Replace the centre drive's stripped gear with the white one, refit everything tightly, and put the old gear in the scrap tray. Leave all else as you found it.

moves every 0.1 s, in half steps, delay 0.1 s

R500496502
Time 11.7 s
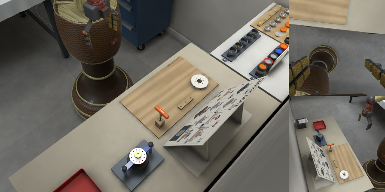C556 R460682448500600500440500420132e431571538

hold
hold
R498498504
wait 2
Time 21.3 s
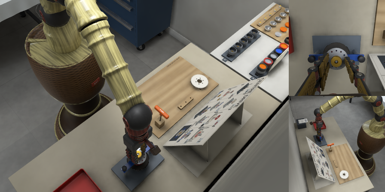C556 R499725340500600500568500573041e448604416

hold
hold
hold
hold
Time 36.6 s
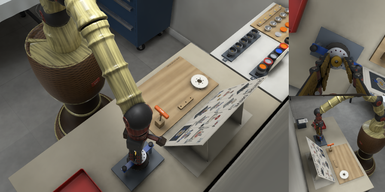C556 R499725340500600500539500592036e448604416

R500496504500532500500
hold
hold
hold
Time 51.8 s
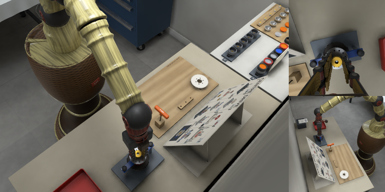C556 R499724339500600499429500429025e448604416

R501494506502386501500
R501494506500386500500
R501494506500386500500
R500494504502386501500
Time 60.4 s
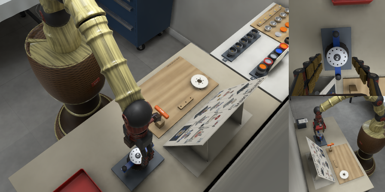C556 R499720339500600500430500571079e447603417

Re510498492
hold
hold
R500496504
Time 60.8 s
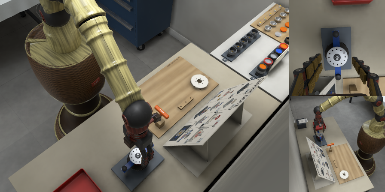C556 R499720339500600500430500571079e447603417

hold
hold
R500496504
hold
R500496504
R500496504
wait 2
R499508502
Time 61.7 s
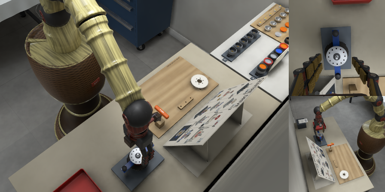C556 R499720340500600500430500571079e447603417

R499518502
R498530503
R498532503
R498528503
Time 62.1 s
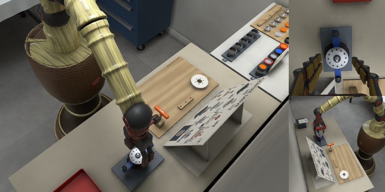C556 R499726340500600501430499571079e449605415

R499516502498500499500
R499504502
hold
hold
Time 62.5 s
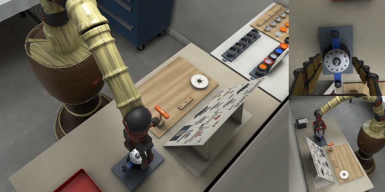C556 R499729340500600500430500571079e449606415

R501496503500500500460
R501496503500500500460
R501496503500500500460
hold
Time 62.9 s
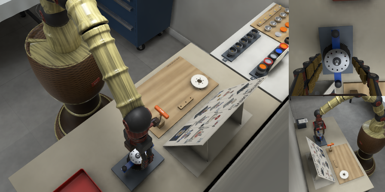C556 R499729340500600500430500571079e449606415

hold
R498496503500500500460
R498496503500500500460
R499496502500500500490
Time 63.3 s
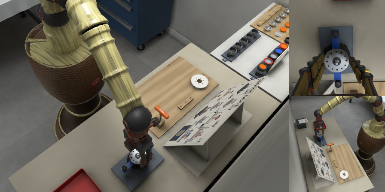C556 R499729340500600500430500571064e449606415

R501496503498500499490
R501496503498500499490
hold
hold
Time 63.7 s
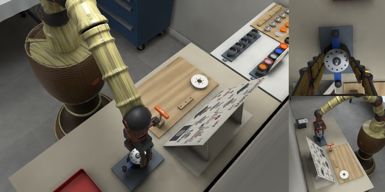C556 R499729340500600500430501571064e449606415

hold
hold
R499482502
R498464503
R494440510500494500500
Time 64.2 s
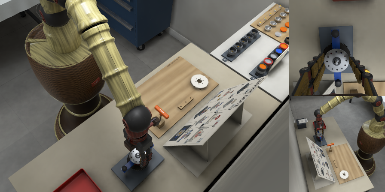C556 R499726340500600500430500571063e448605416

R486430522499486502500
R470450549499468502500
R452482578502450501500
R441506593502438501500
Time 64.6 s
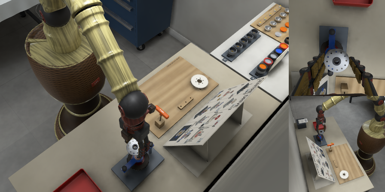C556 R495717346500600499420501559063e445598421

R438510593502436501500
R441516593502436501500
R443520589502438501500
R448528581502444501500
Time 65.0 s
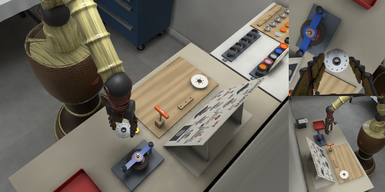C556 R483721365501600499402501518063e437589433

R454534571501452503500
R465538553501464503500
R474540538502474501500
R482540526502482501500
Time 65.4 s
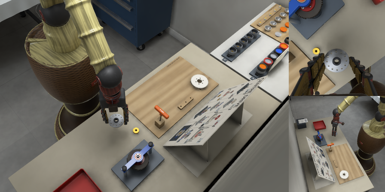C556 R474729379500600499401500485063e433586440

R485542521500486500500
R490542517500490500500
R492544514500492500500
R494546510e521520470
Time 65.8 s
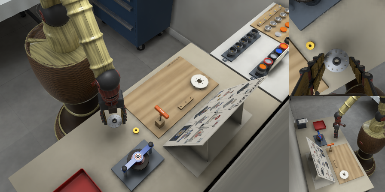C556 R472738382499600500403500477063e434588438

R496546507498496499500e521522470
R497546505e521526470
R498544503e518530474
R499532502e516526477
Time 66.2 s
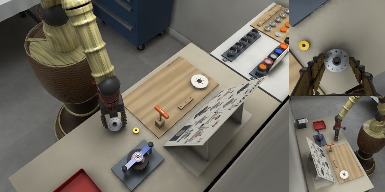C556 R471748383500600500403500475063e438593432

R497522501e512520481
Re507512488
R499500502
hold
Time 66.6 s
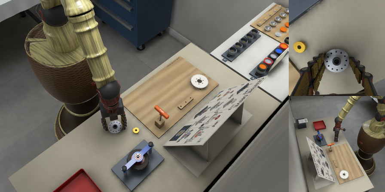C556 R471753382500600499403500475063e440596430

hold
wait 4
R499498502500500500513
hold
hold
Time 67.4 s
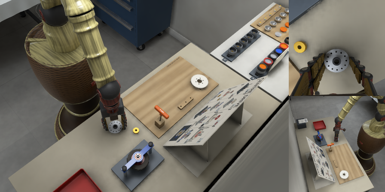C556 R472753383500600499403500475063e440596430

hold
hold
hold
R499494502
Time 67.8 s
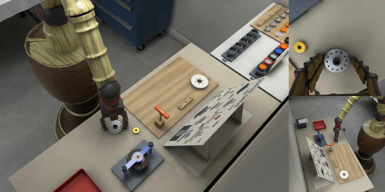C556 R472753383500600499403500475077e440596429

R499484502
R497470501
R497446501
R498426499500502500500
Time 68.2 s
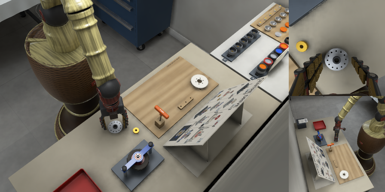C556 R471749382500600499403500475077e439594431

R502412492500506500500
R505412484502510501500
R510418464502518501500
R514428447500528500460
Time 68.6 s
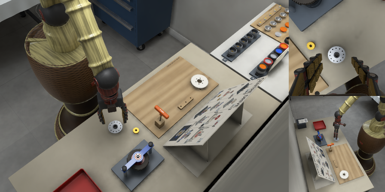C556 R472732380500600500402500480077e434587438

R519442427500540500460
R524456411500550500460
R527470402500554500500
R528480397498556499500
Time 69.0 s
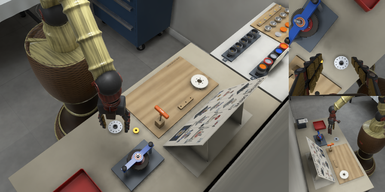C556 R476722364500600500400500510074e434586435

R528484397498556499461
R527486399498556499500
R525486405498554499500
R524488416498548499500
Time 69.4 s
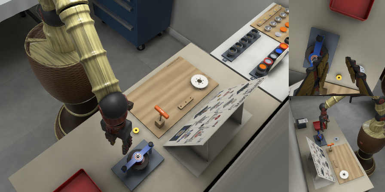C556 R482719343500600501412499548041e438594422

R519490432498540499500
R515492446496532500500
R509500466496520500500
R505508484498510499500
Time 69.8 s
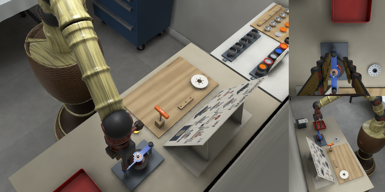C556 R486718329500600500428499569032e441602413

R501510498
hold
hold
hold
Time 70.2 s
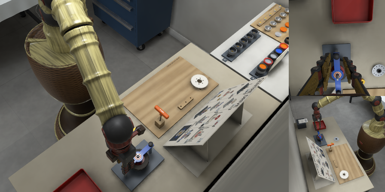C556 R486719327500600500430500571032e442604411

R501508503
R501520503
R501532503
R502532501
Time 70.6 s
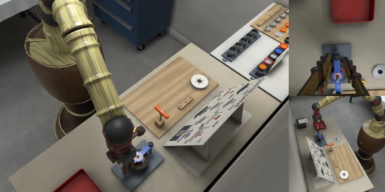C556 R486723327500600500430500571032e442606410

R499526502
R498518503
hold
hold
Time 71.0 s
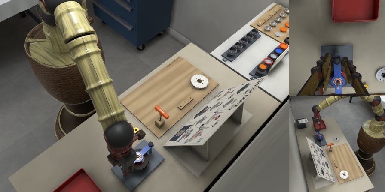C556 R486729327500600500430500571032e443608408

hold
R501496503498500499468
hold
hold
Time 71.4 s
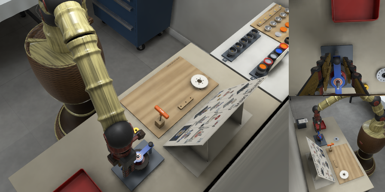C556 R486728327500600500430501571032e443608408

hold
hold
hold
hold
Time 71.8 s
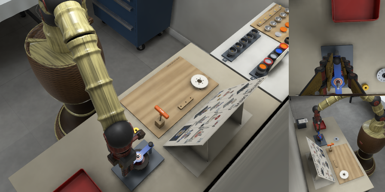C556 R486728327500600500430500571018e443608408

hold
hold
hold
hold
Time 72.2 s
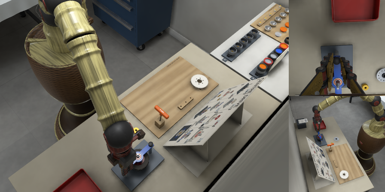C556 R486728327500600500430500571017e443608408

hold
R499482502
R497466505
R481456519
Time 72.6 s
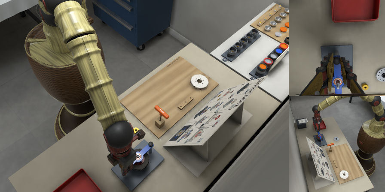C556 R486726327500600500430501571017e443607409

R463466538
R442498556
R431526566
R425544569
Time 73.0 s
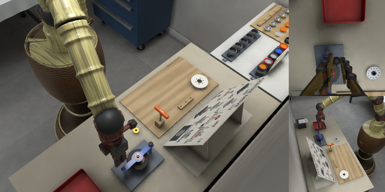C556 R476725337501600499430501571017e437599416

R425544569
R426544572501500503500
R427544570
R435540563
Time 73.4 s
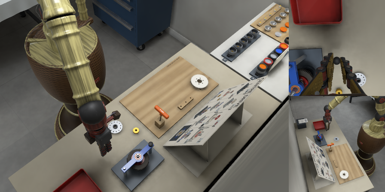C556 R461735351500600499430501571017e431595421

R443536554
R460538539
R474542526
R487544513
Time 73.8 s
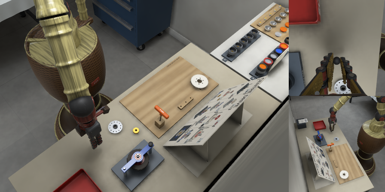C556 R452744359500600499430500571017e428595422

R496542507
R498534503
R501522503
R498510503
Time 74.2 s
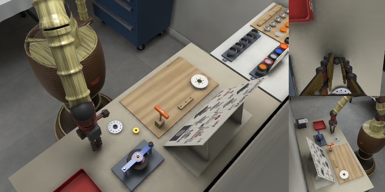C556 R452751359500600500430500571017e429599419

hold
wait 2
R501498503500500500513
hold
hold
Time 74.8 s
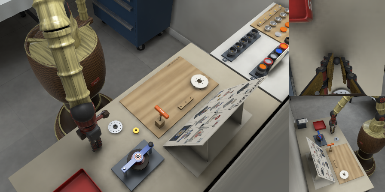C556 R452752360500600499430500571017e429600418

hold
hold
hold
hold
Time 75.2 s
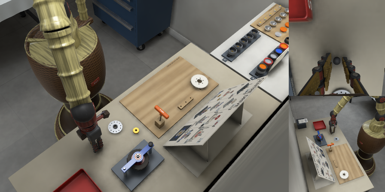C556 R452753360500600500430500571030e429600418

hold
R499494502
R499480502
R501462503
R505436503
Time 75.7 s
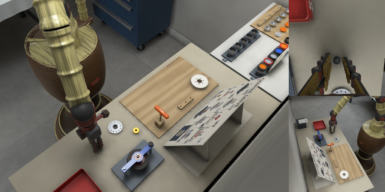C556 R452751359500600499430500571030e429599418

R517422503500500500503
R550424503
R582442504
R604454503
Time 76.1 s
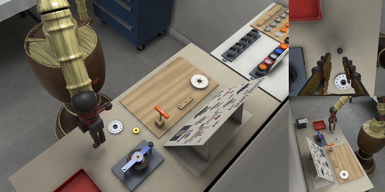C556 R458737360500600499430501571030e428592425

R610460504
R609460506
R608458508
R606460507
